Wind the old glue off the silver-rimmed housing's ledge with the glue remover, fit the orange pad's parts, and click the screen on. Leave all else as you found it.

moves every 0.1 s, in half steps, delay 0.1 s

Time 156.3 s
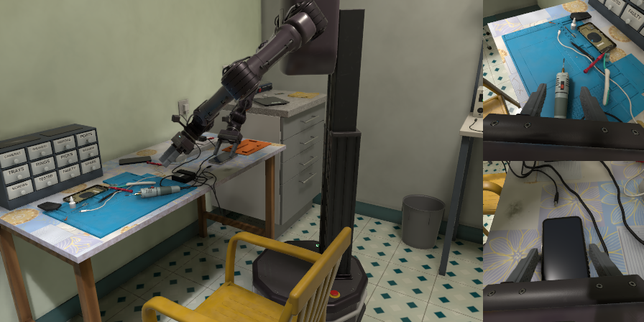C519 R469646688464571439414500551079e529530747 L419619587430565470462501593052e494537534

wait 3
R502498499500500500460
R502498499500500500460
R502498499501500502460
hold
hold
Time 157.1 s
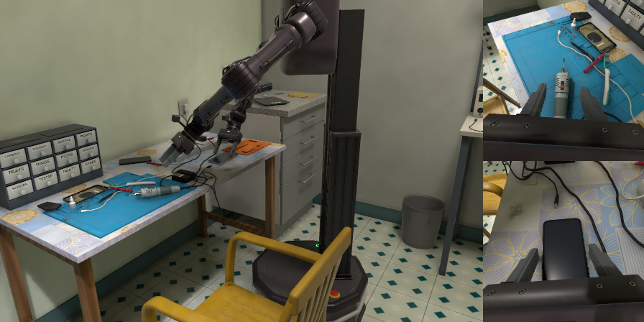C519 R469645688464571440414500551077e530529747 L419619587430565470462501593052e494537534

R502498499502500499466
hold
R501498497500500500500
R501502497
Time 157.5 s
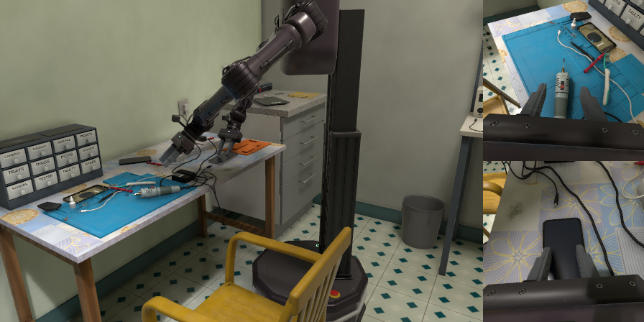C519 R469645688464572440414500551039e530529747 L419619587430565470462501593052e494537534

R501508497
R502512499
R502512499
R504514499
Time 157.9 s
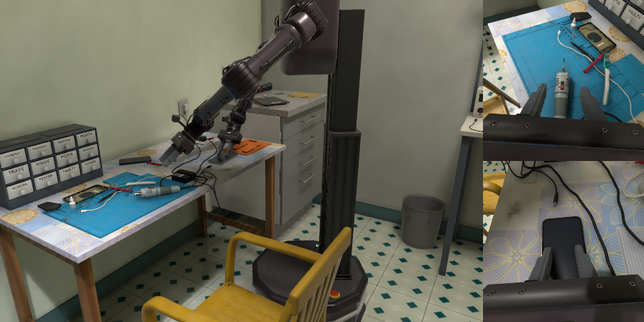C519 R469646688464571440414500551035e529530746 L419618587430565470462501593052e494537534

R504520501
R506526500
R510530503
R512532504
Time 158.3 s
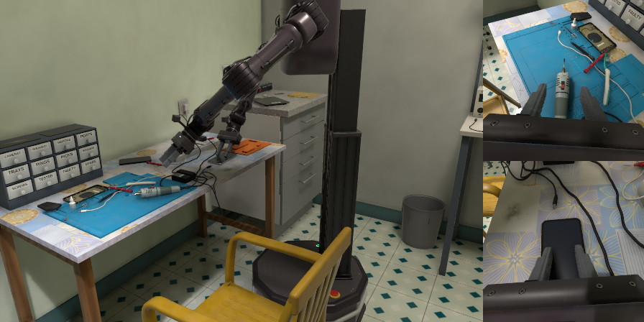C519 R468646687463569438414499551035e529531746 L419618586429564471462501593052e494537534

R513534506
hold
R515536507
hold
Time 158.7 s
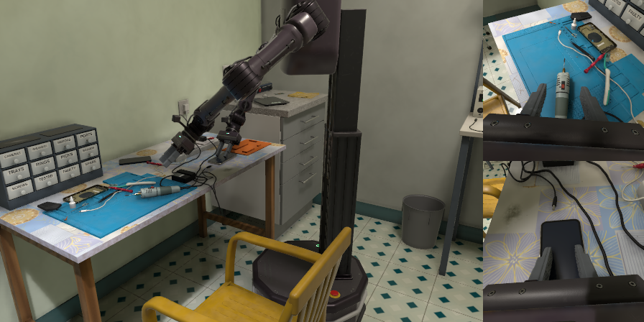C519 R467646687462568437414499551035e529532745 L419619586429565471462501593052e494537534

hold
R517520507
R517504507
R510488503
R504474499
